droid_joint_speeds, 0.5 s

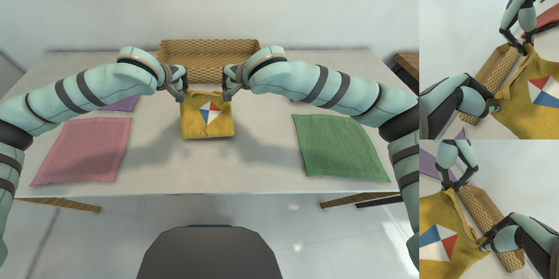R joints 82 51 -58 112 64 -83 85, 591 -55 132, 22 9 -97, 91 33 24, 0, tips 11 32 106, 19 42 106, 3 44 107. L joints 77 53 -52 114 65 -84 82, 588 82 133, 23 -8 -97, -92 32 -24, 0, tips 15 -30 105, 18 -43 106, 3 -39 104. Torso joints 154. Base. Head 0 45. Camera 200 0 468, 51 0 -86, 0 -100 0

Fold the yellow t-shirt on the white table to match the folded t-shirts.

[0.15, -0.17, -0.08, -0.45, 0.42, -0.10, -0.18, 1.00, 0.000, 0.000, 0.000, 0.000, 0.000, 0.000, 0.000, 0.000, 0.000, 0.17, -0.15, -0.09, -0.44, 0.43, -0.14, -0.15, 1.00, 0.000, 0.000, 0.000, -0.002, 0.001, 0.000, 0.000, 0.003, 0.000, 0.000, 0.000, 0.000, 0.000, 0.00, 0.00]
